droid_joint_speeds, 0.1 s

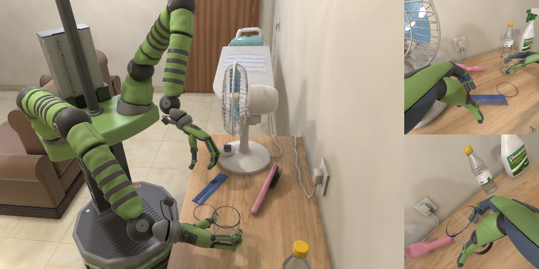R joints -12 79 -23 51 -79 -47 132, 866 62 944, -8 91 -41, 100 8 0, 84, tips 15 -9 144, 23 89 144, 6 90 144. L joints -1 33 12 130 44 -50 -11, 628 147 977, 38 -25 -89, -80 -57 -19, 57, tips 15 -5 146, 24 -78 144, 6 -77 144. Torso joints 522. Camera 1325 -322 1676, -68 47 -56, 60 80 -6

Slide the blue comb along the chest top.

[0.00, 0.00, 0.00, 0.00, 0.00, 0.00, 0.00, 0.42, 0.000, 0.000, 0.000, 0.000, 0.000, 0.000, 0.000, 0.000, 0.000, 0.20, 0.06, -0.02, -0.36, -0.47, 0.82, -0.31, 0.51, 0.000, 0.000, 0.000, 0.000, 0.000, 0.000, 0.000, 0.000, 0.000, 0.000]
